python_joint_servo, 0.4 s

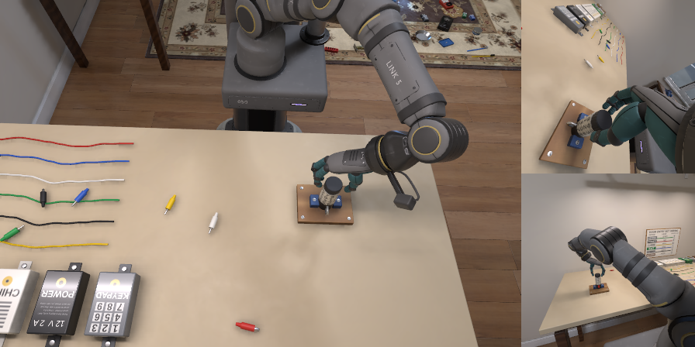R joints -46 49 -31 56 -6 103 126, 491 161 108, 0 0 -100, -29 -96 0, 42, tips 12 11 105, 21 66 105, 5 66 106. Torso joints 470. Base. Camera 786 17 677, -48 0 -88, -4 100 2
arm.servo_j([-0.800, 0.857, -0.534, 0.982, -0.108, 1.791, 2.208])
arm.gripper.move(0.042)
arm.move_thumb(0.012, 0.011, 0.105)
arm.move_index(0.021, 0.066, 0.105)
arm.move_middle(0.005, 0.066, 0.106)
torso.move(0.470)
base.move(0.000, 0.000, 0.000)

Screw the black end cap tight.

arm.servo_j([-0.968, 0.503, -0.504, 1.530, -0.435, 1.214, 1.765])
arm.gripper.move(0.045)
arm.move_thumb(0.012, 0.010, 0.105)
arm.move_index(0.020, 0.067, 0.105)
arm.move_middle(0.005, 0.067, 0.106)
